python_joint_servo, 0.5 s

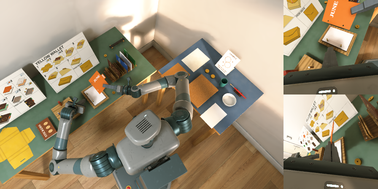R joints 54 38 -85 120 -7 -42 -46, 624 18 115, 71 64 -31, 10 -52 -85, 1. L joints 24 41 -24 121 -126 78 -1, 599 206 81, 47 -45 -76, -69 -72 0, 0. Torso joints 694. Base. Camera -106 152 1628, 33 -21 -92, -48 -88 3
right.servo_j([0.936, 0.656, -1.478, 2.099, -0.125, -0.741, -0.811])
right.gripper.move(0.001)
left.servo_j([0.426, 0.720, -0.422, 2.118, -2.194, 1.353, -0.013])
left.gripper.move(0.000)
torso.move(0.694)
base.move(0.000, 0.000, 0.000)

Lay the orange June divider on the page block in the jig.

right.servo_j([0.500, 0.516, -1.172, 1.948, -0.520, -0.422, -0.511])
right.gripper.move(0.000)
